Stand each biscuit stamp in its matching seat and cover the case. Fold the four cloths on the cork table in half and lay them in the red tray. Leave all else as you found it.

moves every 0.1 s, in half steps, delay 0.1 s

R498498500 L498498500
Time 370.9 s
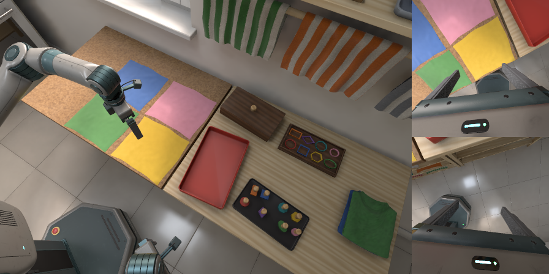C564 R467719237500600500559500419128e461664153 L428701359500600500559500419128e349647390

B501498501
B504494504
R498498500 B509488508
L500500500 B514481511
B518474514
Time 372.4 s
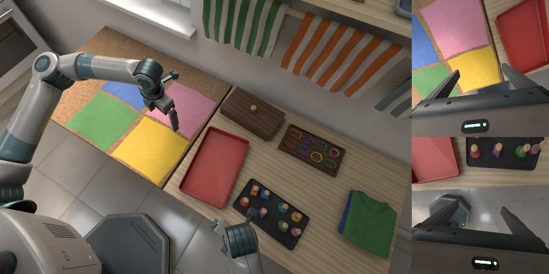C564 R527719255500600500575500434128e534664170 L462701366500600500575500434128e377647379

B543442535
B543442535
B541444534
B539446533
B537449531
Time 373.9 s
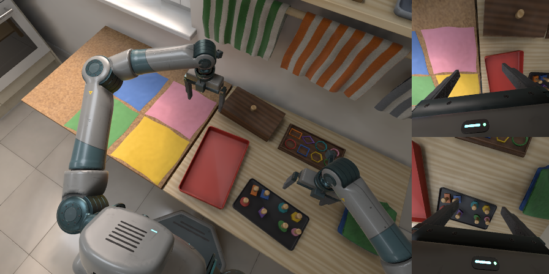C564 R593719295500600500590500456128e626664218 L501701385500600500590500456128e417647375

hold
L498498500
R500502500e500498504 L500494500e506496500
Re500492502 L500486500e504490500
Re502486502 L498476498e504480500
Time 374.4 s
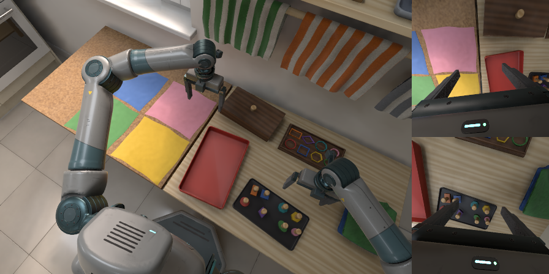C564 R593719295500600500590500456128e627664217 L501701384500600500590500456128e417647375

Re502482502 L496468498e504474500
Re502478502 L496462498e504466500
Re502474502 L496458500e504460500
Re502470502 L496452500e504456500
Re502470502 L496448500e504454500
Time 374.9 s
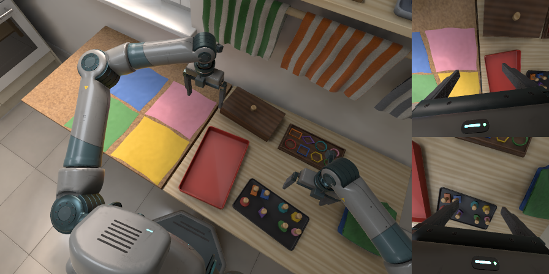C564 R593719295500600500590500456128e627660217 L501694384500600500590500456128e418640375

Re502470502 L496446498e504454500
Re502470502 L498446498e504452500
Re502468502 L498446498e504450500
Re502466504 L498450500e504452500
Re502466504 L498454500e504454500
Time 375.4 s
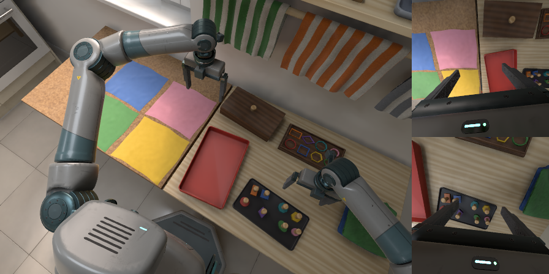C564 R593719294500600500590500456128e627653217 L501682384500600500590500456128e417630375

Re500470504 L496458500e504460502
R498496500e500476504 L496464498e504466502
Re500482504 L496472498e504472500
L498480498e504484500
L498486500
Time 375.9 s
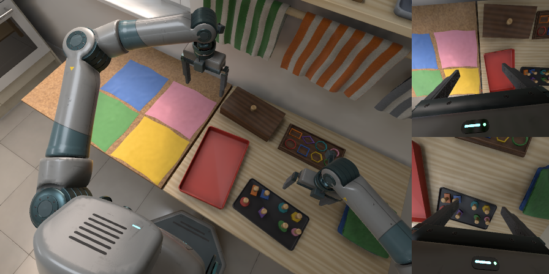C564 R593719294500600500590500456128e627647217 L501675384500600500590500456128e417621375

hold
hold
hold
R492496499500506500460
R488500501500514500460
R480504505500524500460
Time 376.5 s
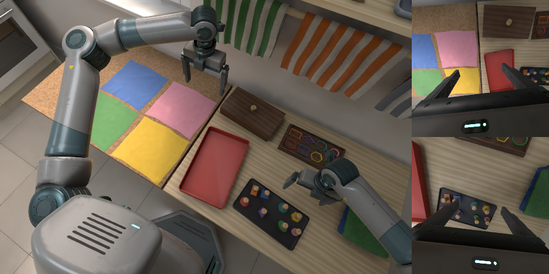C564 R593719294500600500590500456116e627646217 L501674384500600500590500456128e417620375

R473506508500532500460
R469508508500538500470
R469508508500540500500
R467510508500542500500
R467510508500542500500
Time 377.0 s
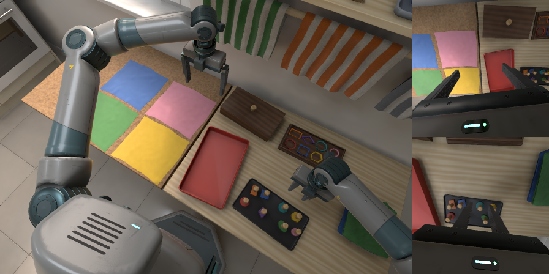C564 R588721296500600500577500436046e627647221 L501674384500600500590500456128e417620375

R467510508500542500500
R469508510500540500500
R469508510500540500500
R467508510500540500500e498502534
R467510508500542500500e498498532
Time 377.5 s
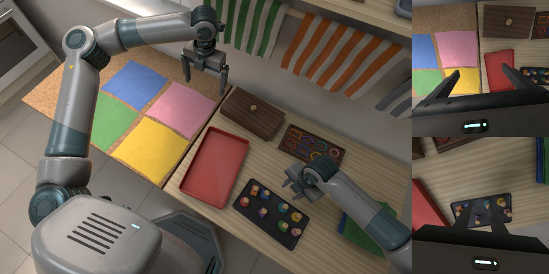C564 R582724298500600500554500416046e627649226 L501674384500600500590500456128e417620375

R467510508500542500500e498500530
R469510508500542500500
R469510508500540500500
R469510508500540500500
R467508510500540500500
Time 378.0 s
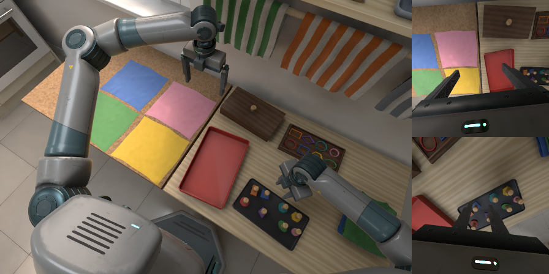C564 R576726300500600499526500403046e626649233 L501674384500600500590500456128e417619375

R467508510500540500500
R467508510500540500500
R469510508502540500500
R469510508502542500500
R469510508500542500500
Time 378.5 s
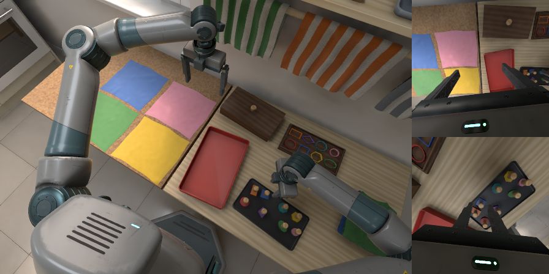C564 R569729302500600499496499400046e625651239 L501674384500600500590500456128e417619375

R467508508500542500500
R469510508500540500500
R469510508500540500500e489508535
R469510510500540500500e489504537
R469508510500542500500e489508535
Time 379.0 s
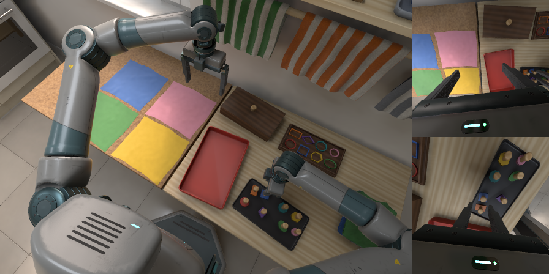C564 R563731304500600500466500406046e624654245 L501674384500600500590500456128e417619375

R467508510500542500500e489510535
R469508508500540500500e490514531
R473508506500532500500
R482506503500522500500
hold
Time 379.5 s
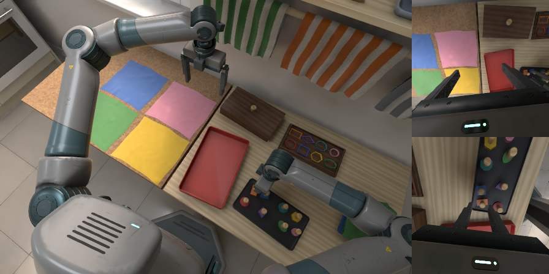C564 R557733306500600499440499420046e622656252 L501674384500600500590500456128e417620375

hold
R498498500502502498500
hold
hold
R498498498500500500500
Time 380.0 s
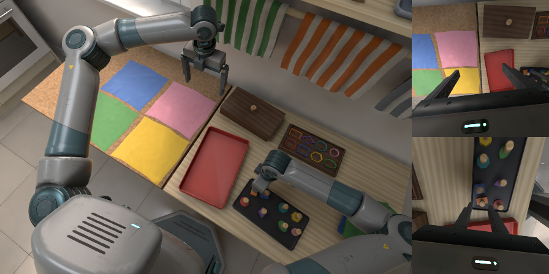C564 R556734306500600500436500423046e621656253 L501674384500600500590500456128e417620375

hold
R498500498
R496508498
R496518498
R494534496
R494548494
R494558494500498500500
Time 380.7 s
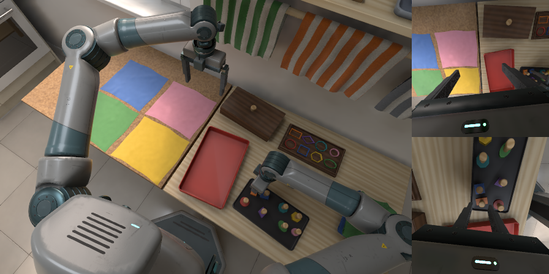C564 R556737306500600500436500423046e621658253 L501674384500600500590500456128e417620375

R494558496
R496546498
R498532500
R498516500
hold
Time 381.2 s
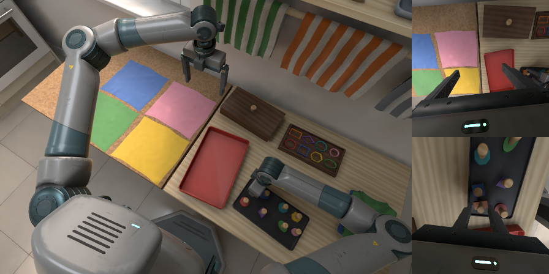C564 R555748306500600500436500423046e620665254 L501674384500600500590500456128e417620375

R496500498
hold
hold
hold
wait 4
R498496498500500500495
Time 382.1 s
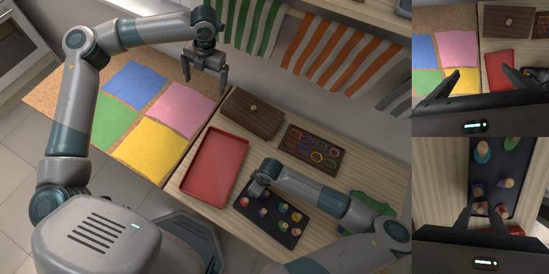C564 R555749306500600500436500423046e620666254 L501674384500600500590500456128e417620375

hold
R498498498500500500495
R498498500
R498498500500500500495
hold
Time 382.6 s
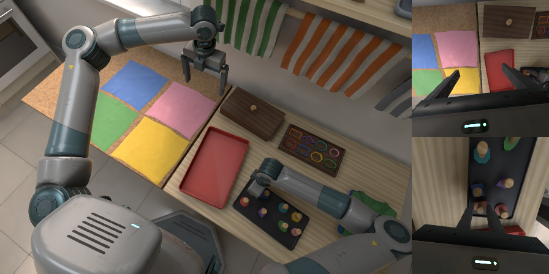C564 R555749305500600500436500423036e620666253 L501674384500600500590500456128e417620375

R498498498500500500495
hold
R500498498500500500495
hold
R498498500500500500495
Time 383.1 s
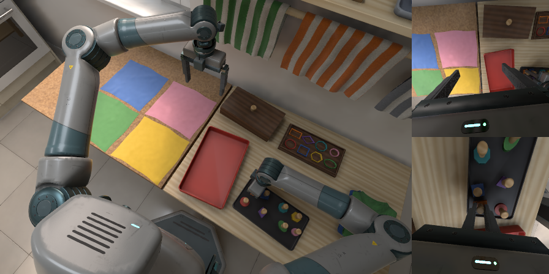C564 R555749305500600500436500423022e620666253 L501674384500600500590500456128e417620375

R498498500
R498498500500500500495
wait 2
R498482498
R498460498e502474504
R498428500e506456502
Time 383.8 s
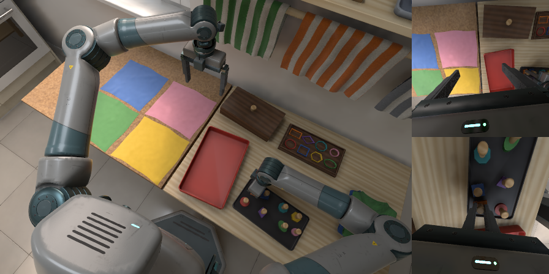C564 R555748305500600500436499423021e620665253 L501674384500600500590500456128e417620375

R502406504e506446502
R513408515500492500500e504446502
R524426530500482500500
R539456547500470500500
R548478560500464500500
